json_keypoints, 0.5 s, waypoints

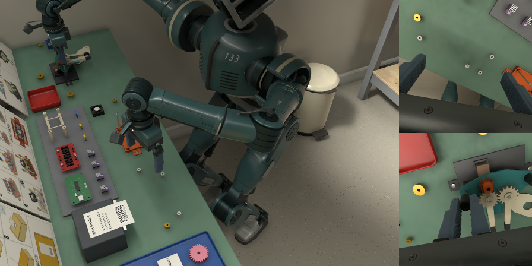R 427 -480 917, 0 0 -100, -29 -96 0, 14. L 508 134 991, 0 0 -100, 0 -100 0, 110. Base. Camera 899 772 1839, -47 -51 -72, -75 66 2
{"right": {"points": [426.9, -479.8, 1037.3, 431.7, -463.5, 917.3, 421.8, -496.0, 917.3]}, "left": {"points": [507.4, 134.1, 1110.7, 507.5, 69.1, 990.7, 507.5, 199.1, 990.7]}, "base": [0.0, 0.0, 0.000]}

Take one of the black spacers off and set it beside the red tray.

{"right": {"points": [473.7, -491.6, 1048.8, 474.5, -476.7, 928.8, 466.2, -504.6, 928.8]}, "left": {"points": [507.5, 134.0, 1110.7, 507.7, 69.0, 990.7, 507.6, 199.0, 990.7]}}
